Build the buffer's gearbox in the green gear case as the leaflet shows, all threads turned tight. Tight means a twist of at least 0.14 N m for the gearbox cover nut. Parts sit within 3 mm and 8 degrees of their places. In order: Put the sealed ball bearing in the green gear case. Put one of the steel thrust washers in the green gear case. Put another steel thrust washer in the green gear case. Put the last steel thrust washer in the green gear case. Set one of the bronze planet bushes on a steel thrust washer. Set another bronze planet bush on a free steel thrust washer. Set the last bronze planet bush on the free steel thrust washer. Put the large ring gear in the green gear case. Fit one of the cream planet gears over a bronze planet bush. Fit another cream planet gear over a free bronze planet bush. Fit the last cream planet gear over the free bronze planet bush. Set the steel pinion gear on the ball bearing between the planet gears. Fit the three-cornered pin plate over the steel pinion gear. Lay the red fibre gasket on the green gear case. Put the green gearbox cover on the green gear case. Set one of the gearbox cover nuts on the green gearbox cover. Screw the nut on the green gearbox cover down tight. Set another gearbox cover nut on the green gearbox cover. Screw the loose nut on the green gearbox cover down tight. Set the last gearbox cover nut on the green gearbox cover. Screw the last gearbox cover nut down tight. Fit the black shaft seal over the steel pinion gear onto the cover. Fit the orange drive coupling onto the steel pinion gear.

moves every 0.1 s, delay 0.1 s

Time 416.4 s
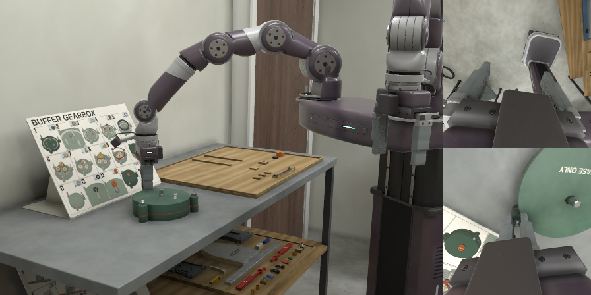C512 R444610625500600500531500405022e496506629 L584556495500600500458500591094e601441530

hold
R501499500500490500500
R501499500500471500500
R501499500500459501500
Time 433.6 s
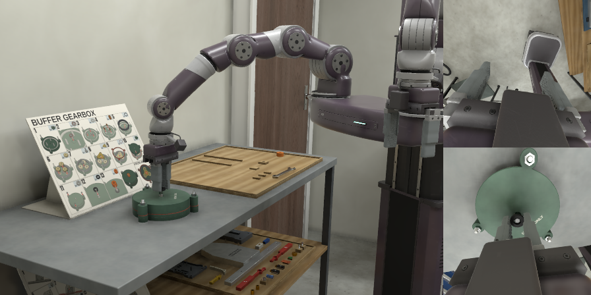C512 R457605606499600500559501581024e510508626 L595556512500600500458500591094e612441547

R503503501
R504501502
R502501503
R499501503
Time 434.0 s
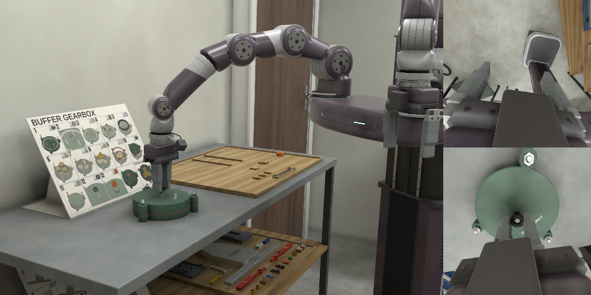C512 R457605606499600500559501581024e510507626 L594556512500600500458500591094e612441547

R499501501
R499501498
R501501498
R503501499
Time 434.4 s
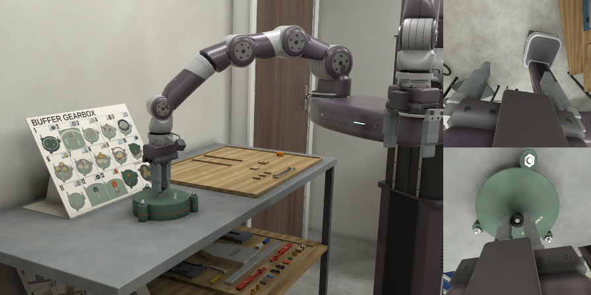C512 R457605606500600500559500581024e510508626 L595556512500600500458500591094e612441548

R504501501
R503501503
R501501503
R499500502
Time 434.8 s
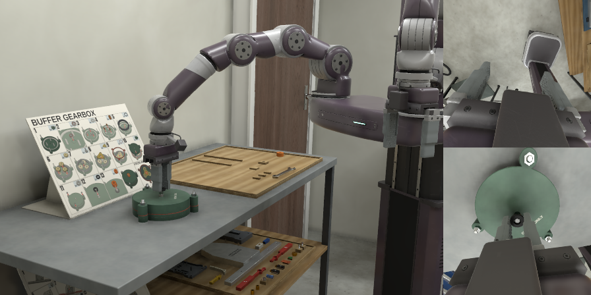C512 R457605606499600500559501581024e510507626 L595556512500600500458500591094e612441548

R500500500
hold
R502500499
R502501500
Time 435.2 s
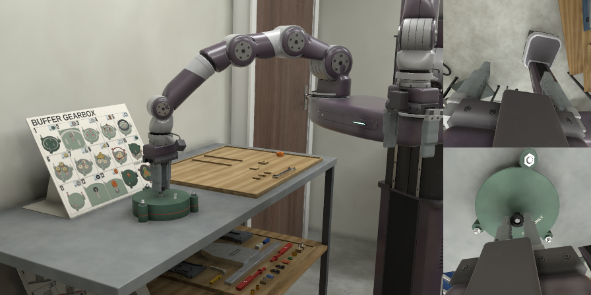C512 R457605606500600500559500581024e510508626 L595556512500600500458500591094e612441548

R502502501
R502504501
R501506501
R501507501
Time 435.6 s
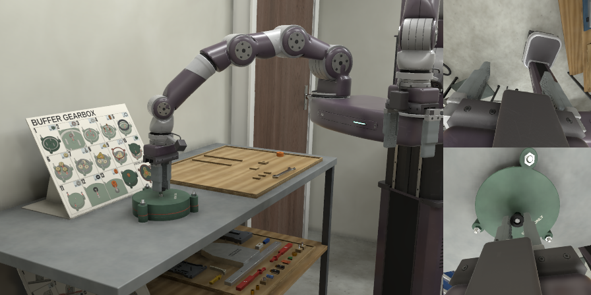C512 R457605606499600500559501581024e510508626 L595556512500600500458500591094e612441548

hold
R501507501
hold
hold
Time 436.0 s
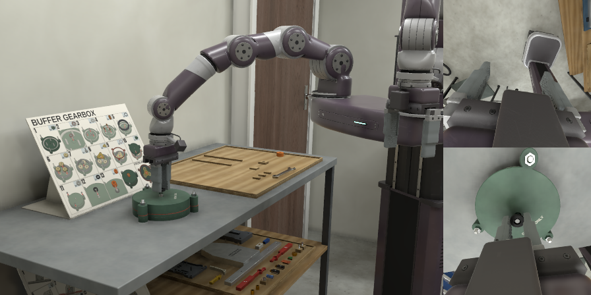C512 R457605605499600500559501581024e510508626 L595556512500600500458500591094e612441547

hold
R502508502
R502510502
R501511501
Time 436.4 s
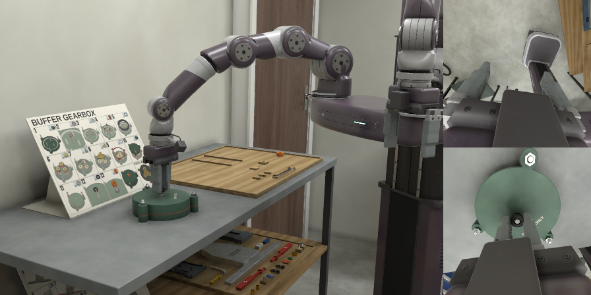C512 R457606606499600500559501581024e510509626 L595556512500600500458500591094e612441547

R501511501
R502512501
R502512501
R502511501
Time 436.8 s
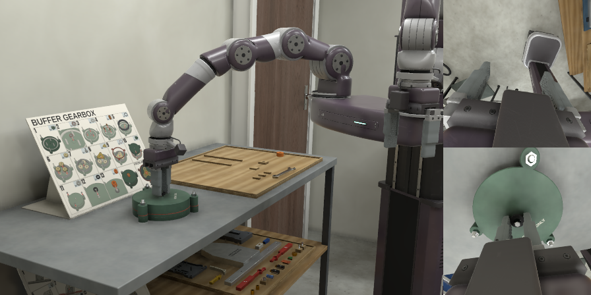C512 R457609606499600500559501581024e510511625 L595556512500600500458500591094e612441547

R501511501
R501511501
R501512501
R501514502
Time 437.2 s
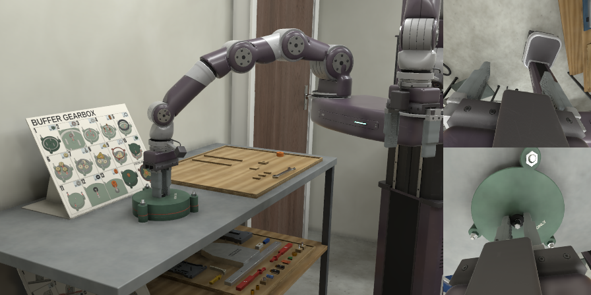C512 R457609606499600500559501581024e510513625 L595556512500600500458500591094e612441547

R502516502
hold
hold
R502508501
R502501501500500499510
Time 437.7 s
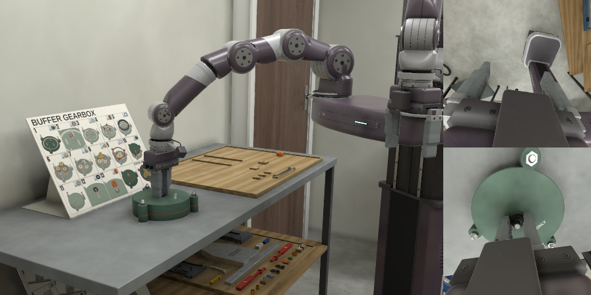C512 R457609606498600500559501581024e510513625 L596556512500600500458500591094e612441547

R502500501
R501499501
hold
R501496501
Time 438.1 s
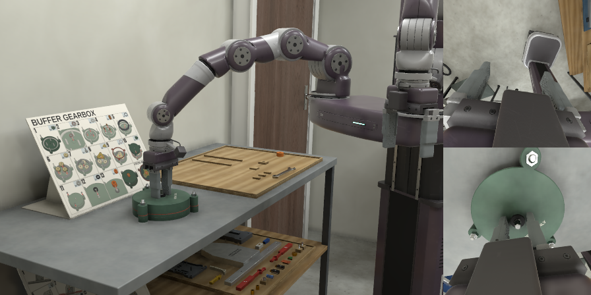C512 R457610606500600500559500581034e510511625 L594556512500600500458500591094e612441548

R501484501
R502472503
R509470514
R516475527
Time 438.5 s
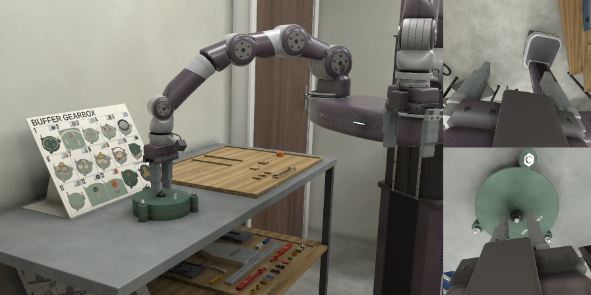C512 R458602607499600500559501581034e511501627 L594556512500600500458500591094e612441548

R523485538500499499500
R527496544500499499507
R529501548
R528502547500499499500
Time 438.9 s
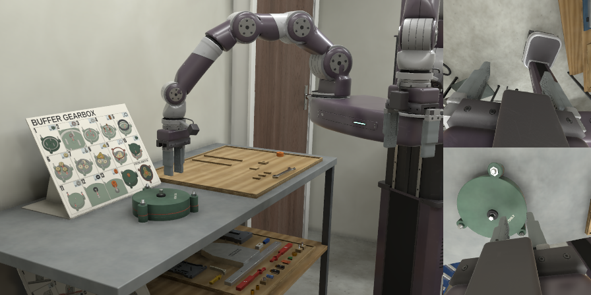C512 R466597621499600499559501581041e514490635 L595556512500600501458500591094e612441548

R529502547
R529502548
R528502547501499500500
R528502547
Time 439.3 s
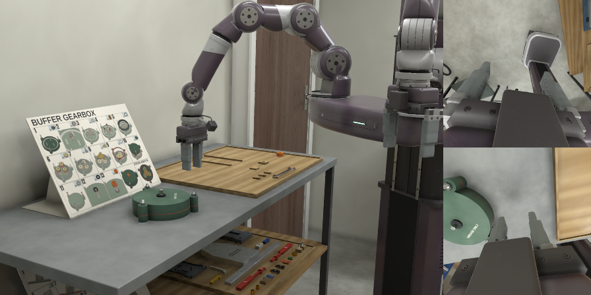C512 R480598645499600499558501582041e519482650 L595556512500600500458500591094e612441548

R529502547
R529503548501499499500
R528503547
R529502548
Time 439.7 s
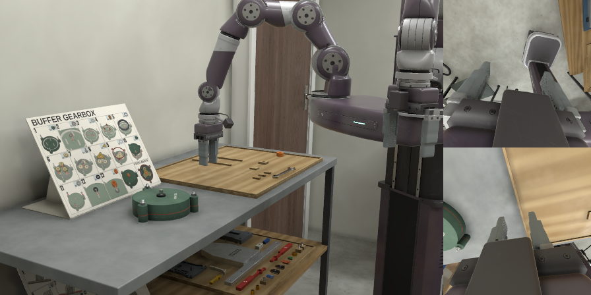C512 R492599665500600499557501582041e523479663 L595556512500600500458500591094e612441547

R529502548500499500500
R529502548
R529503547
R529503547
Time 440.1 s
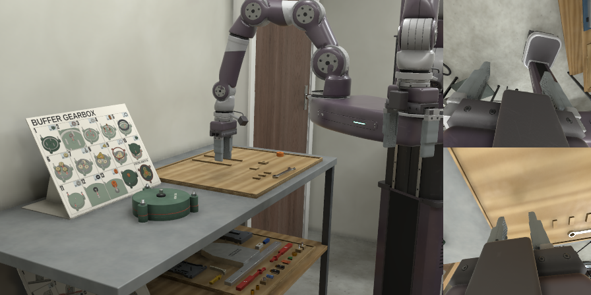C512 R503600684499600499556501583041e528479675 L595556512500600500458500591094e612441547

R528502547501499499500
R528502547
R528503547501499500500
R528503548
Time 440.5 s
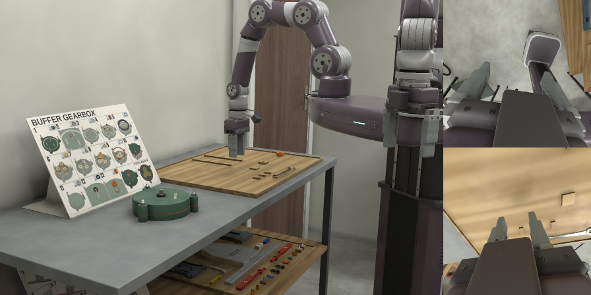C512 R515601704500600499555501583041e536480689 L595556513500600500458500591094e612441547

R528502547
R529502547501499499500
R528502547
R528502548
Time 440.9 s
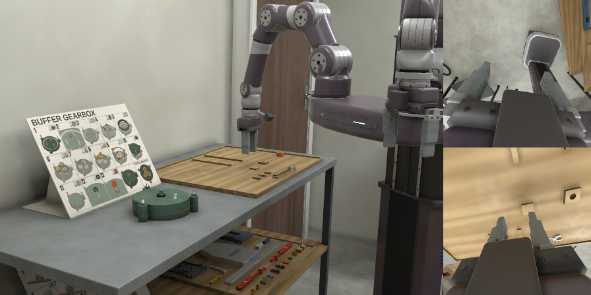C512 R528603725500600499554501584041e546483702 L595556513500600500458500591094e612441547

R528503548502499500500
R528503547
R528502547
R529502547501499499500
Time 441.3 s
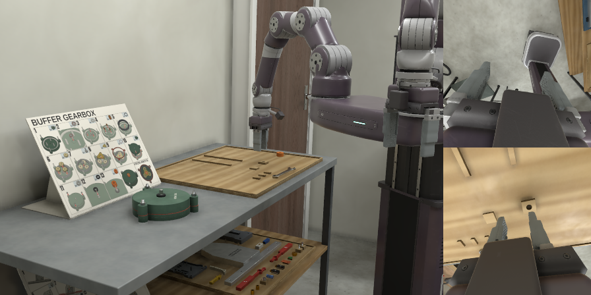C512 R541604749499600499553501585041e558490715 L595556513500600500458500591094e612441547

R529502547
R528502548
R527503547501499500500
R527505545
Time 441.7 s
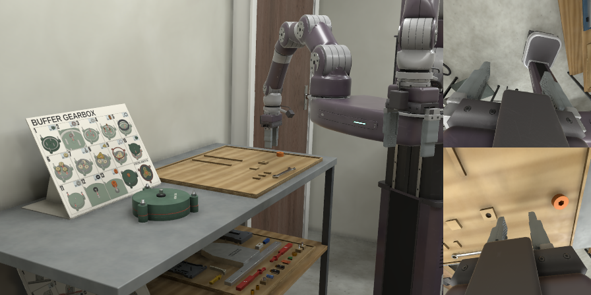C512 R553606769500600499552501585041e566500724 L595556513500600500458500591094e612441547

R523506538
R516506527
R509504514
hold
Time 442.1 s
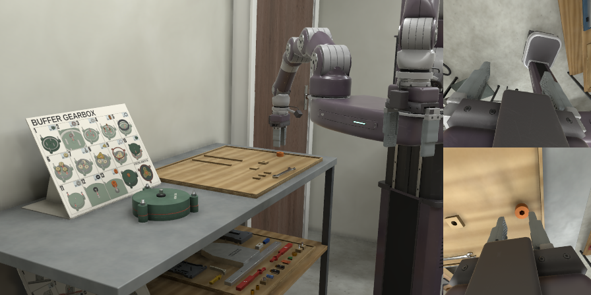C512 R562608784500600499551501586041e571511729 L595556513500600500458500591094e612441547

hold
hold
hold
R500499500
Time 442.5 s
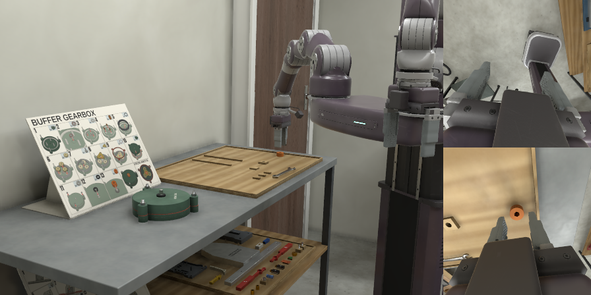C512 R562608784500600500551500586041e571511729 L595556513500600500458500591094e612441547

R500504500
R500514499
R500518498
R500516499
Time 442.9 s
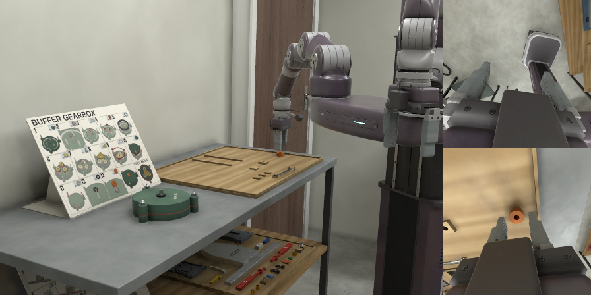C512 R562613784500600500551500586041e571514729 L595556513500600500458500591094e612441547

R500512499
R500508499
R500504499
hold
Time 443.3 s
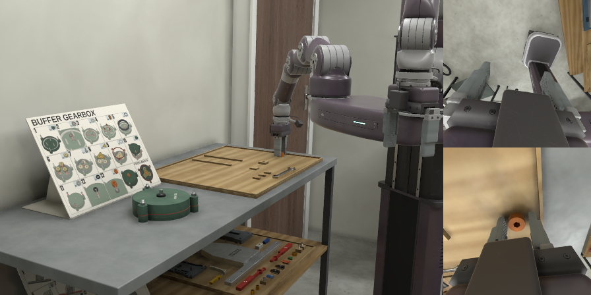C512 R562618784500600500551500586041e571520729 L595556513500600500458500591094e612441547

hold
R500499499500499500460
hold
hold
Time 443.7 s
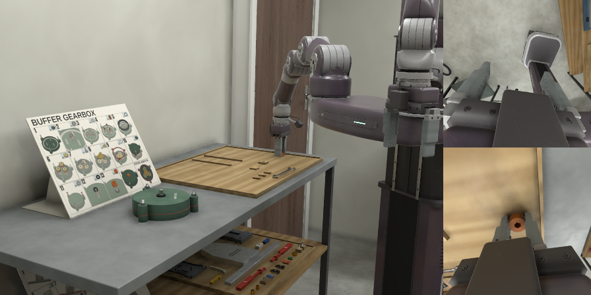C512 R562618784500600500551500586028e571520729 L595556513500600500458500591094e612441547

hold
R500498499
R500494499
R500489499
R500483499
R500480499
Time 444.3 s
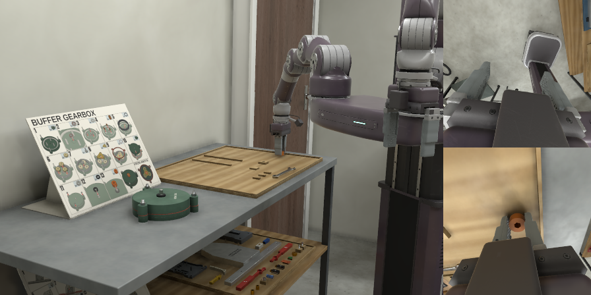C512 R562615785500600500551500586028e571516729 L595556513500600500458500591094e612441547

R500485499
hold
hold
hold
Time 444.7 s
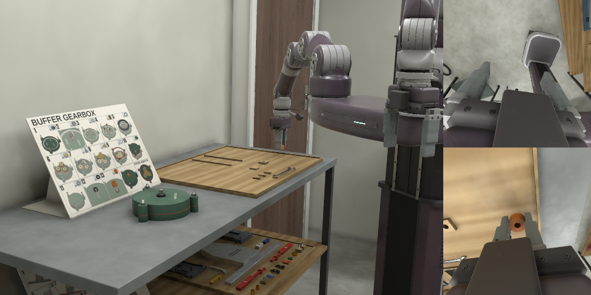C512 R563611784500600500551500586028e571513729 L595556513500600500458500591094e612441547

hold
hold
R499498498
R499498498
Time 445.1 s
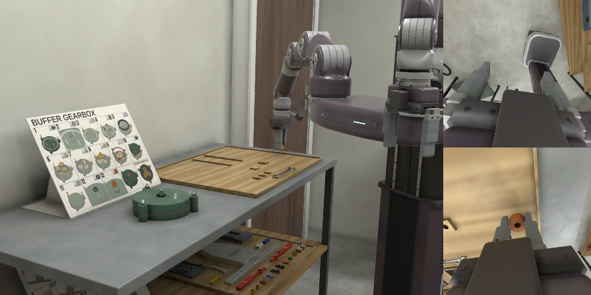C512 R562611784500600500551500586028e571513729 L595556513500600500458500591094e612441547

hold
hold
R493498486500501500500
R485496472
R478494461500501500500
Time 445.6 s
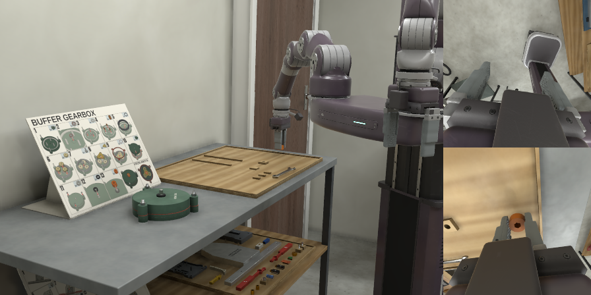C512 R560610780500600500551500586028e569507727 L595556513500600500458500591094e612441547

R474494455
R472494452499501500500
R472494451499502500500
R472494452
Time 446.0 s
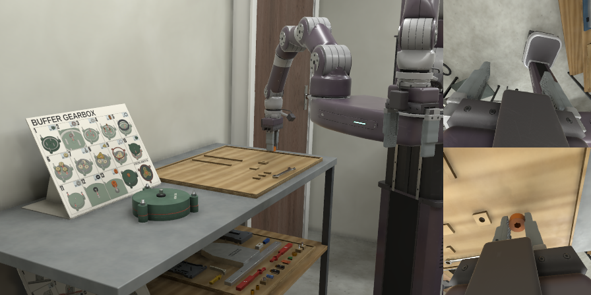C512 R550608764500600501553499585028e563497721 L595556513500600500458500591094e612441547

R472494452499501500500
R472494451499501500500
R473495451499501500500
R473495452499501500500
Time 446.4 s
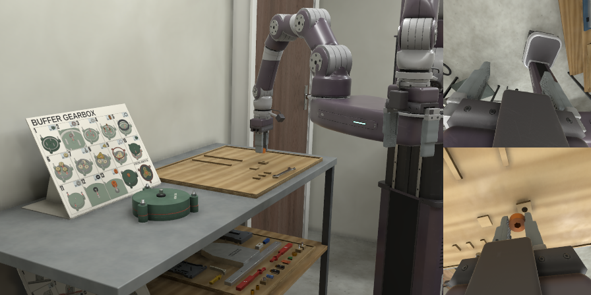C512 R536606740500600501555499584028e551487709 L595556513500600500458500591094e612441548

R472494452499501501500
R472494452499501501500
R473495452499501500500
R472495452499501500500
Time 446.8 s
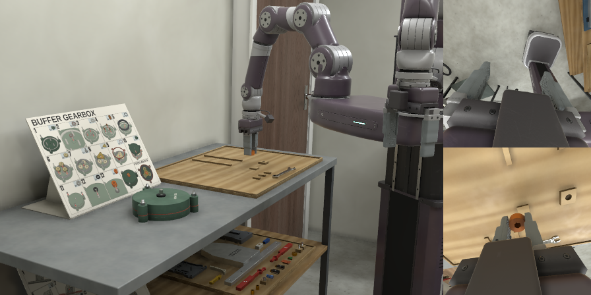C512 R526604722500600501556499583028e543483700 L595556513500600500458500591094e612441548

R472495452499501500500
R472494452499501501500
R473494453499501501500
R472494453499502500500
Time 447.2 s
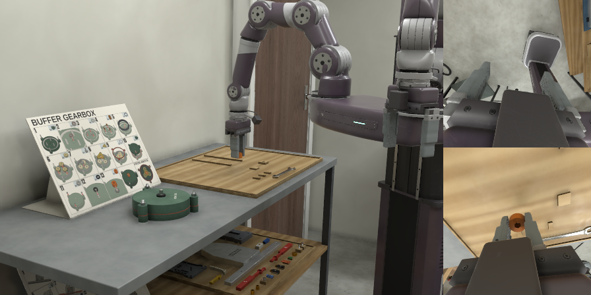C512 R513602701500600501557499582028e534480686 L595556513500600500458500591094e612441548

R472495453
R472495453499501501500
R472495452499501501500
R473495453499501500500
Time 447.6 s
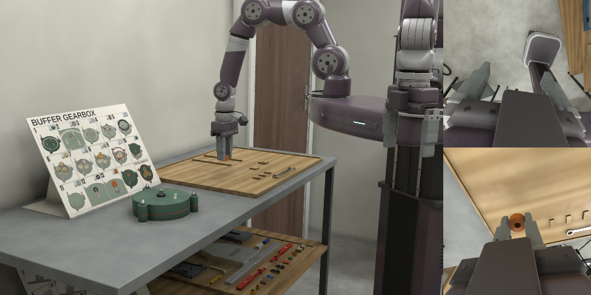C512 R499599678500600501560499580028e525478668 L595556512500600500458500591094e612441548

R472494453499501500500
R472494453499501501500
R472495452499502501500
R472495453
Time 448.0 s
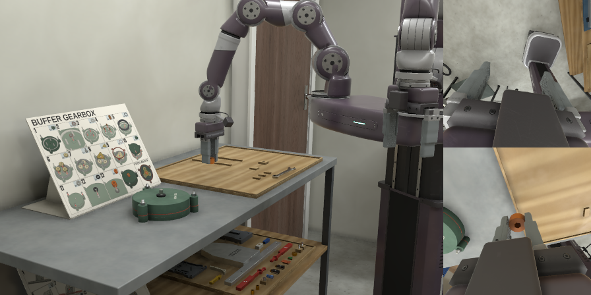C512 R487597657500600501561499579028e521480654 L595556512500600500458500591094e612441548

R471494452499501500500
R472494452499501500500
R472495453
R472495454499501501500
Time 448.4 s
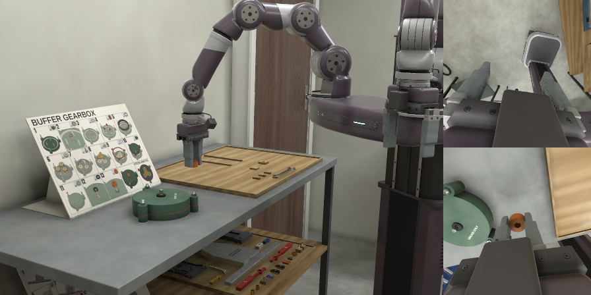C512 R476596639500600500563499578028e518483644 L595556512500600500458500591094e612441548

R472494453
R472495453499501501500
R473497454500502500500
R478500461
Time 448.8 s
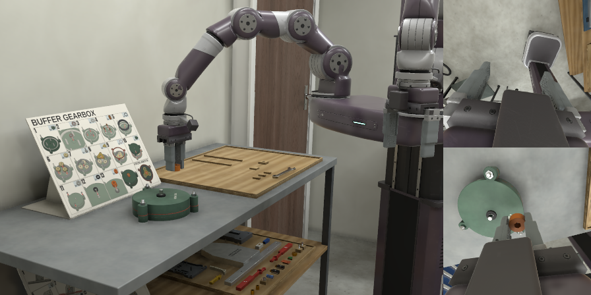C512 R463593615500600500564500577028e513494630 L595556512500600500458500591094e612441548

R484502473499501501500
R491501486
hold
hold
